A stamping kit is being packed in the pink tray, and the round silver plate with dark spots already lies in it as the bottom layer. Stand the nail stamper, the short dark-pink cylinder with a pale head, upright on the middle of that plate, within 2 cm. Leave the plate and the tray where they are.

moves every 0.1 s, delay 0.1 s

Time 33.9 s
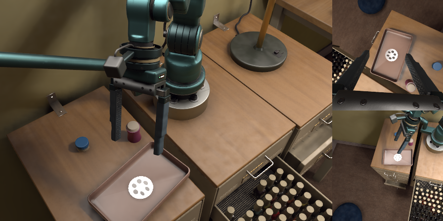C550 R491621336493588452412518545080

hold
R500500500500502500500
R500500501500506501500
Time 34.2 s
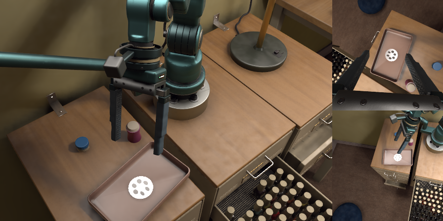C550 R491621336493588452412518545080

R500501502500511502500
R500501503499517503500
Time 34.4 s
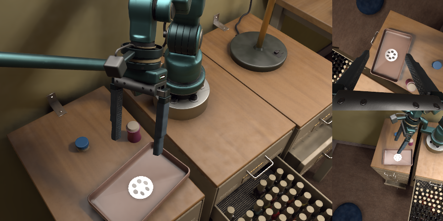C550 R491621336491588453414517548080

R500502504499521504500
R500503505499523504500
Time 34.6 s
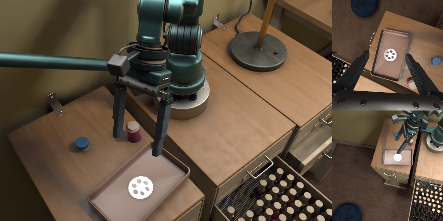C550 R491621337484587454419515556080

R500503506499524504500
R499504507499525504500
